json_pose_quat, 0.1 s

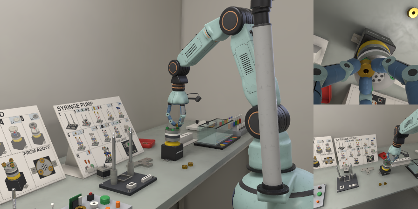R 397 -123 1060, 0 -1 -100, 10 99 -1, 16, tips 0 -16 146, 14 8 146, -13 8 146. Base. Camera -259 1156 1340, 51 -85 -13, -86 -52 1
{"arm": {"position": [0.397, -0.123, 1.060], "rotation": [0.002, 0.050, 0.999, -0.004], "gripper": 0.016, "thumb": [0.000, -0.016, 0.146], "index": [0.014, 0.008, 0.146], "middle": [-0.013, 0.008, 0.146]}, "base": [0.000, 0.000, 0.000]}

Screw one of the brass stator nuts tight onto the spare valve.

{"arm": {"position": [0.396, -0.123, 1.060], "rotation": [0.000, 0.294, 0.956, 0.000], "gripper": 0.001, "thumb": [0.000, -0.005, 0.141], "index": [-0.001, -0.001, 0.138], "middle": [0.001, 0.000, 0.138]}}
